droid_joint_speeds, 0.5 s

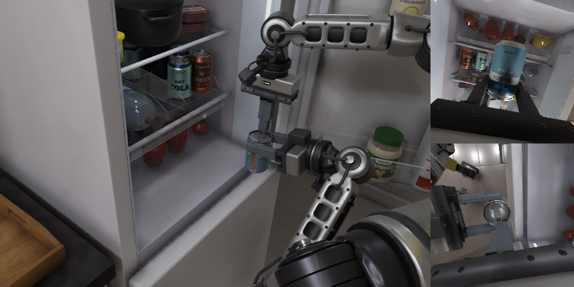R joints 125 -8 -122 57 -38 83 -77, 481 58 86, -4 4 -100, 79 61 0, 0. L joints 27 -9 -50 116 -65 -102 44, 460 76 59, 85 49 -18, -50 87 -1, 49. Torso joints 398. Camera -142 452 521, 76 -34 -56, -38 -92 5

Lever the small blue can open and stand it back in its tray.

[0.00, 0.00, 0.03, 0.01, 0.02, -0.01, 0.02, 1.00, 0.00, 0.00, 0.00, 0.00, 0.00, 0.00, 0.00, 0.59, 0.000]
